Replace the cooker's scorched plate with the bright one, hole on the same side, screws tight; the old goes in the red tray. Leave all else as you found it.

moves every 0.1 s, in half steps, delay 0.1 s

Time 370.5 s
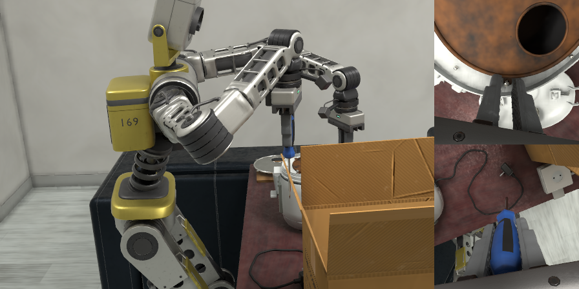C519 R530613576500600500473500404024e486590527 L578656665500600500460500592014e532592720

hold
L500500500500500500497
hold
L500500500500500500497
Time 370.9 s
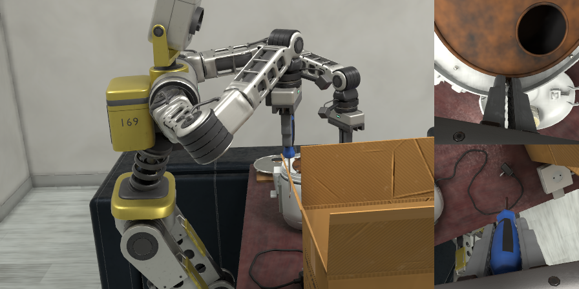C519 R530613576500600500473500404024e486590527 L578656665500600500460500592006e532592720

hold
hold
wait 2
L500500500500456500507
L500500500500412500500
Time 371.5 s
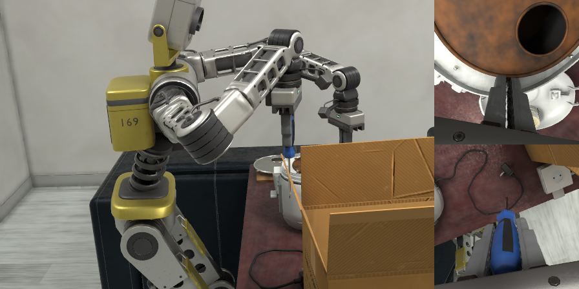C519 R530613576500600500473500404024e486590527 L578656665500600500460500592004e532592720

L500500500500394500500e499488497
L500500500500400500500
L500496500500436500500
L500492500
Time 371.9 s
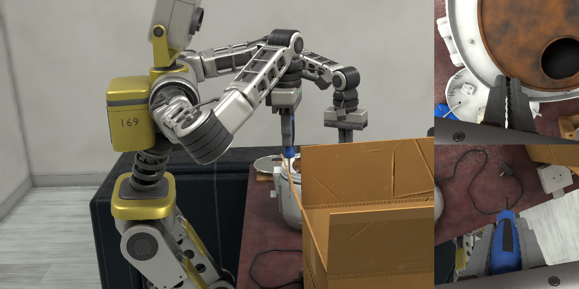C519 R530613576500600500473500404024e486590527 L578656665500600500411500545005e532590720

L500492500
hold
hold
hold
L498486506
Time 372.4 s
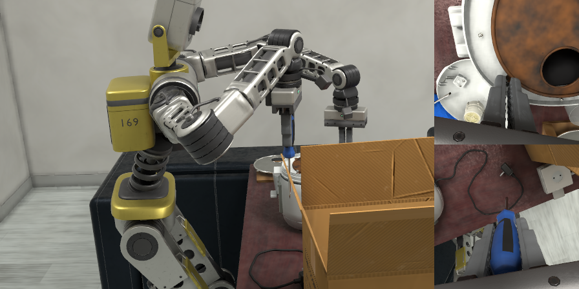C519 R530613576500600500473500404024e486590527 L578655665500600500407500536005e532589720

L495472515
L490474539500496500500
L485486562499494502500
L480494584499492502500e476486576
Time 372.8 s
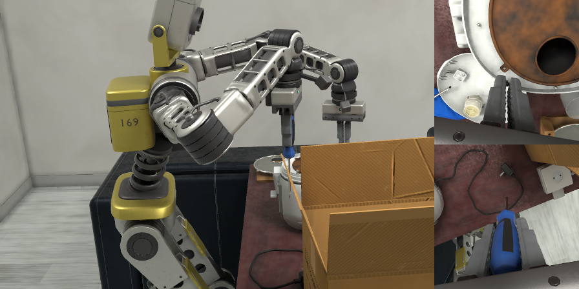C519 R530613576500600500473500404024e486590527 L577651669501600500406501535005e531587725

L478496596502492501500e468486584
L475498601502492501500e461490586
L474498603500492500500e454496586
L476498604500492500500e452500579
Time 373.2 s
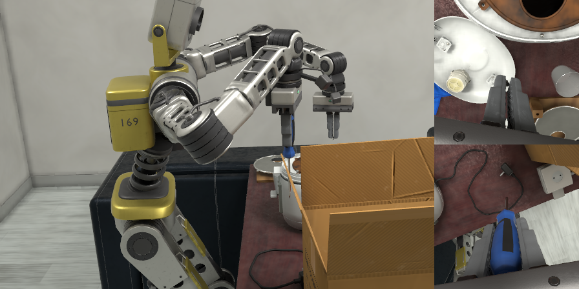C519 R530613576500600500473500404024e486590527 L572650689500600500404500529005e524585742

L476498604501492503500e448502574
L474498603501492503500e445504569
L474498603500492500500e442504564
L476498604500492500500e440504559
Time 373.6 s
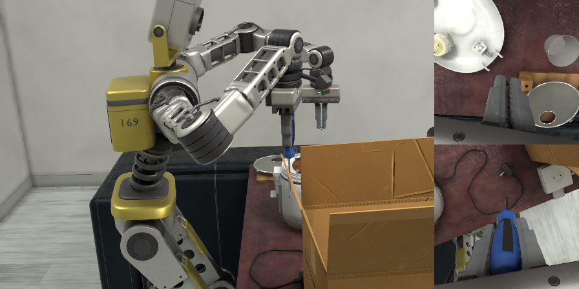C519 R530613576500600500473500404024e486590527 L567649711500600500403500523005e513585759

L476498604500492500500e440508552
L477498602502492501500e440508546
L475506599502492501500e441512540
L478528592500490500500e448518534
